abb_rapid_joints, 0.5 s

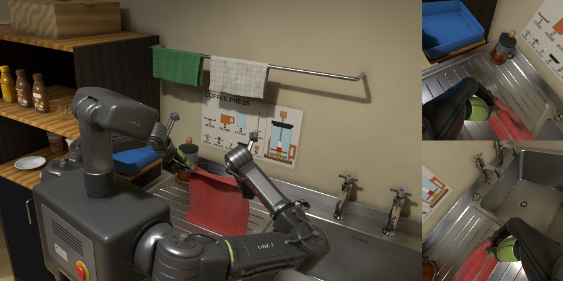R joints 78 29 -64 109 -126 93 -31, 536 -32 215, 34 70 -62, 50 -70 -51, 0, tips 15 40 125, 25 49 125, 6 48 125, -10 43 56, -22 42 51. L joints 75 49 -59 125 57 -101 162, 500 168 218, 55 -56 -62, -25 -82 52, 0, tips 16 -40 126, 25 -50 126, 5 -49 126, -10 -42 56, -22 -42 51. Torso joints 462. Base. Camera -359 -605 832, 72 57 -40, 64 -77 4
T_ROB_R: MoveAbsJ [78.0,29.2,-64.1,109.3,-125.8,93.2,-31.0], vmax, fine, tool0;
T_ROB_R: g_MoveTo 0.0;
T_ROB_R: Set_thumb [15.3,40.2,125.3];
T_ROB_R: Set_index [25.0,48.8,125.3];
T_ROB_R: Set_middle [6.1,48.1,125.4];
T_ROB_R: Set_ring [-10.5,42.8,56.0];
T_ROB_R: Set_little [-22.2,42.2,50.9];
T_ROB_L: MoveAbsJ [75.3,48.6,-59.5,124.6,57.0,-100.5,162.0], vmax, fine, tool0;
T_ROB_L: g_MoveTo 0.0;
T_ROB_L: Set_thumb [15.6,-39.8,125.7];
T_ROB_L: Set_index [24.7,-50.2,125.7];
T_ROB_L: Set_middle [5.4,-48.9,126.0];
T_ROB_L: Set_ring [-9.7,-42.5,55.8];
T_ROB_L: Set_little [-22.1,-42.0,51.1];
Set_torso [461.6];
Set_base [0.0,0.0,0.0];

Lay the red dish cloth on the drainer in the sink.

T_ROB_R: MoveAbsJ [76.8,25.5,-66.5,97.7,-126.7,88.5,-36.5], vmax, fine, tool0;
T_ROB_R: g_MoveTo 0.4;
T_ROB_R: Set_thumb [16.1,58.0,118.8];
T_ROB_R: Set_index [21.9,41.2,122.4];
T_ROB_R: Set_middle [5.5,41.1,121.8];
T_ROB_R: Set_ring [-10.7,43.0,55.8];
T_ROB_R: Set_little [-21.8,42.2,50.9];
T_ROB_L: MoveAbsJ [72.8,46.5,-61.8,114.7,54.2,-95.0,156.4], vmax, fine, tool0;
T_ROB_L: g_MoveTo 0.2;
T_ROB_L: Set_thumb [16.7,-58.9,119.1];
T_ROB_L: Set_index [21.9,-42.2,123.0];
T_ROB_L: Set_middle [5.1,-40.6,121.4];
T_ROB_L: Set_ring [-9.8,-42.6,55.5];
T_ROB_L: Set_little [-21.6,-41.3,51.4];
Set_base [0.0,0.1,0.0];
